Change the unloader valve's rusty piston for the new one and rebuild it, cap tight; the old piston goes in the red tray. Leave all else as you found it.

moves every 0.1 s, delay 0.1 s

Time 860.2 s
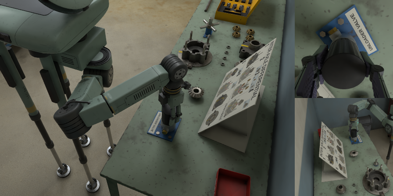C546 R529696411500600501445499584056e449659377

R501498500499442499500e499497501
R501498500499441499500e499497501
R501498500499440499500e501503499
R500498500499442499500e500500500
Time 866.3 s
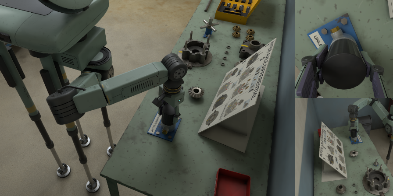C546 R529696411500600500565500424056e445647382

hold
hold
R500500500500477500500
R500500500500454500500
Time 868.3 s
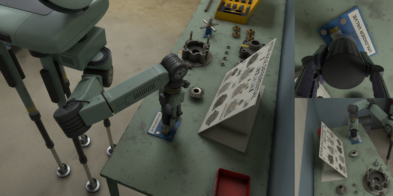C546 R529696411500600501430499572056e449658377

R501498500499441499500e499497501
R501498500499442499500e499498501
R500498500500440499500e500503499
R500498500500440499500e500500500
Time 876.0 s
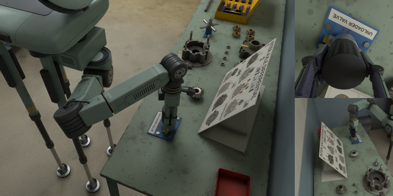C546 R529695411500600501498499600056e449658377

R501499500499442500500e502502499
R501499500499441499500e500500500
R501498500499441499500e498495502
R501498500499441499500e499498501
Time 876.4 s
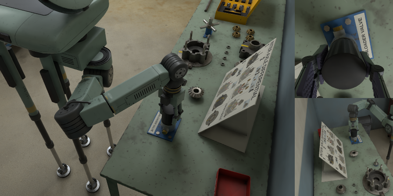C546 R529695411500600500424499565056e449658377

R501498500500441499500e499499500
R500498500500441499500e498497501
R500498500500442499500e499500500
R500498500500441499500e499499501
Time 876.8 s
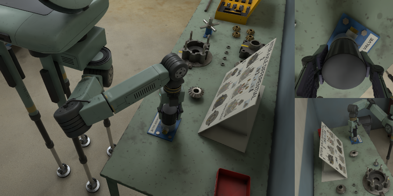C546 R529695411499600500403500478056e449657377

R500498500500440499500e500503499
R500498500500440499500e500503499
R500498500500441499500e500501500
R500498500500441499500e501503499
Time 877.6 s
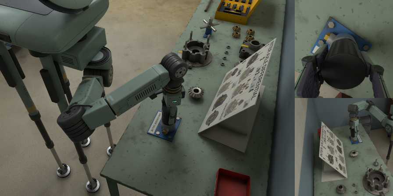C546 R529695411500600500520500402056e451662376

hold
R500498500500500500514
hold
hold
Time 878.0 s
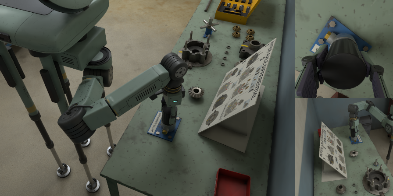C546 R529695411500600500522500402058e452662376

hold
hold
hold
R500500500500510500500
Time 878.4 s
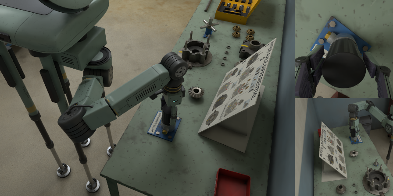C546 R529694411500600500522500402070e452662376

R500500500500529500500e491484505
R500500500500544500500
R500500500500548499500
R500501500500549499500e487475511
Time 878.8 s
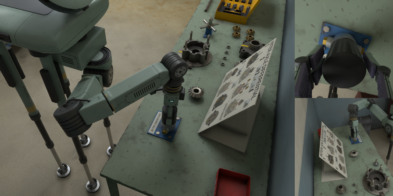C546 R529695411500600500479500402070e449657378

R500501500501549500500
R500501500501549500500e495489506
R500500500500549500500e499500500
R500501500500549500500e499503498
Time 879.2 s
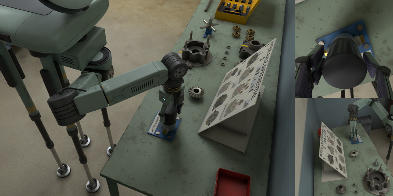C546 R529695411500600500422500438070e446648381

R500500500500550500500e501503498
R500500500500539500500e500504498
R500500500500520500500
hold
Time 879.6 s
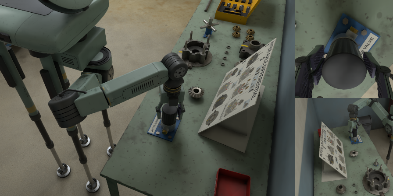C546 R529695411500600500401500490070e446650381

R500500500
R500500500500500499474
hold
R500500500500500500500
hold
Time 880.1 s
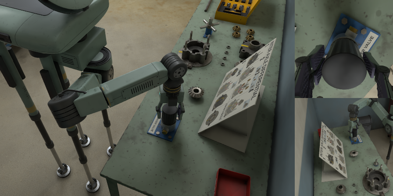C546 R529695411501600500400501495066e446650381

hold
hold
hold
hold
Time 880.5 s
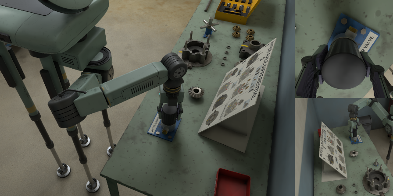C546 R529695411500600500400500495057e446650381

hold
hold
R501500500500477500500
R501500500500454500500
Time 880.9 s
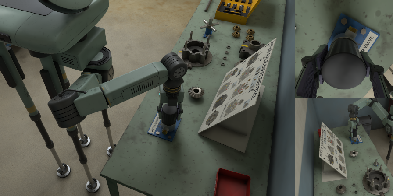C546 R529695411500600500400500495056e446650381

R501499500500441500500e511525489
R501499500500441500500e506512495
R501499500500441500500e502502499
R501498500500443500500e502502499
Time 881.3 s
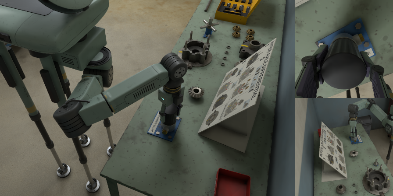C546 R529695411500600500428500430056e449658377

R501498500499452500500e504505498
R501498500499462500500e501499500
R501498500499469500500e500497501
R501498500499473500500
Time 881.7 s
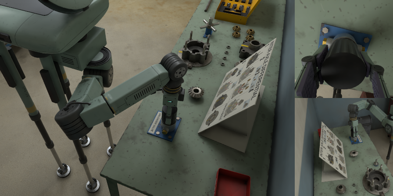C546 R529695411500600500488500401056e450659377

R500499500500478500500
R500500500500482500500
R500500500500489500500
hold
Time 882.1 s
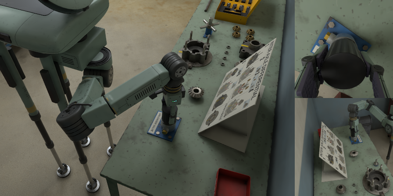C546 R529694411500600500520500402056e451661376

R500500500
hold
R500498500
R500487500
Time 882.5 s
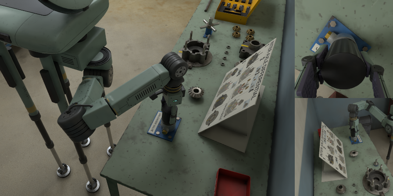C546 R529694411500600500525500403056e451662376

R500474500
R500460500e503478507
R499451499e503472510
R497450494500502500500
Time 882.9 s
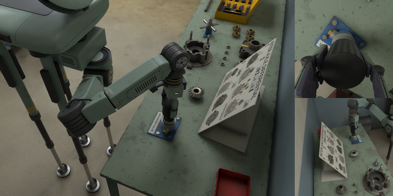C546 R529685411500600500524500403058e452657378

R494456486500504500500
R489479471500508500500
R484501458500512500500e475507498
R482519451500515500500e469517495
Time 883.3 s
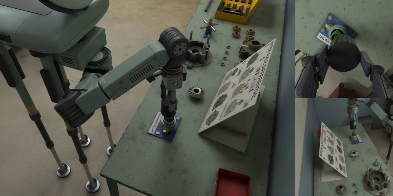C546 R526669403500600500517500401057e451650380

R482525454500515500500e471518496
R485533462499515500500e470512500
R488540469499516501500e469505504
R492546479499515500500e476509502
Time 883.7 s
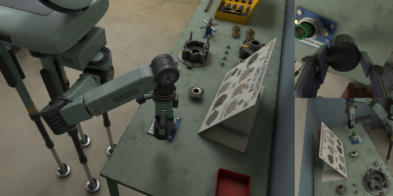C546 R519680386500600500495500400056e439656379

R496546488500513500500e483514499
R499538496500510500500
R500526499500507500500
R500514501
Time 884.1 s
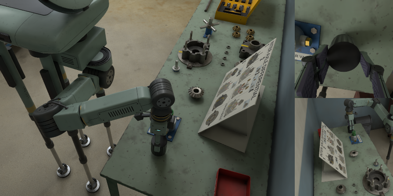C546 R517696381500600500479500402056e431660379

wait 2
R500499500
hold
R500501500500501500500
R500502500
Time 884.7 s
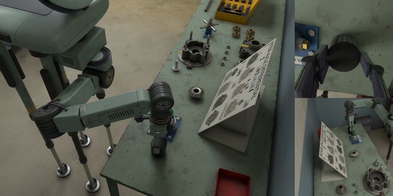C546 R517699382500600500476500403056e430662379

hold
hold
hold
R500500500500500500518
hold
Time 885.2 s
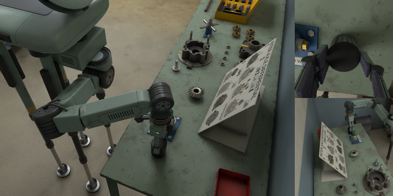C546 R517700381500600500476500403056e430662379

hold
hold
hold
hold
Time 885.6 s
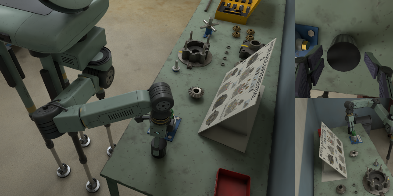C546 R517700381500600500476500403074e430662379

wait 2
R500487500
R501472502
R503458508
R507455518500500500471
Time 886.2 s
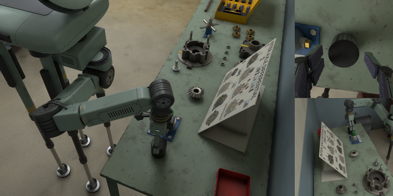C546 R517696382500600500476500403074e431660380

R512465532e517473507
R517479545e521476506
R519492550e523481505
R519498548
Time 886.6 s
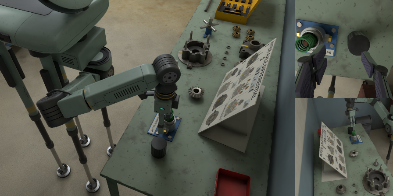C546 R522680394500600500476500403060e438650382

R515501540e524496499
R511501529e523506494
R506501514e514509494
R502500504
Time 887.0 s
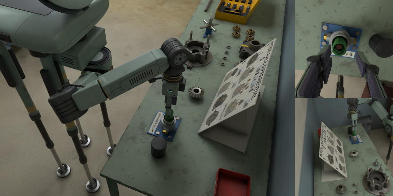C546 R529680410500600499476499403045e448647382

hold
hold
R500509500
R500518500
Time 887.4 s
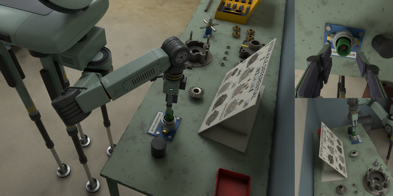C546 R529680411500600500476500403045e449648381

R500526500
R500527500
R500524501
R500517500
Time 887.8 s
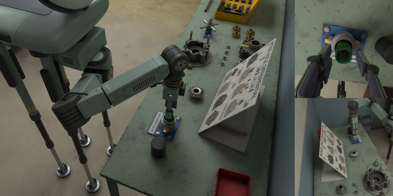C546 R529687411500600500476500403045e449653379

R500509500
hold
hold
R500499500500500500475
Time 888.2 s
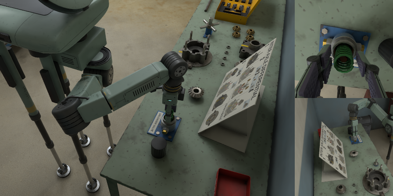C546 R529694411500600500476500403045e448655378

hold
R500500500
hold
hold
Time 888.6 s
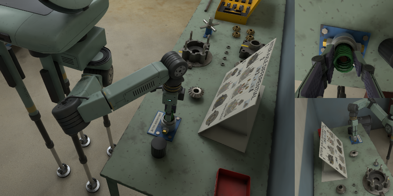C546 R529693411500600500476500403032e448655378

hold
hold
hold
hold
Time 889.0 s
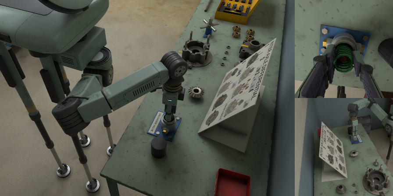C546 R529693411500600500476500403031e448655378

hold
R500486500e500491504
R500470500e501484506
R500454500e504478509
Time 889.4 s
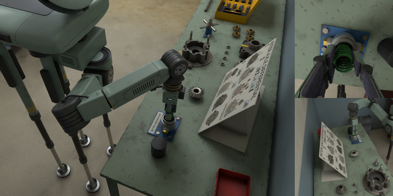C546 R529690411500600500476500403031e448654379

R501448502e508476511
R508457514e516475512
R516471528e524476513
R523493540e531481512
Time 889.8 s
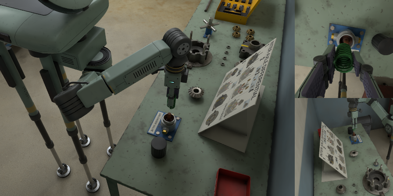C546 R530673413500600500476500403031e451645383

R526512545e539496505
R526527546e544509500
R524535541
R518543531e532521496
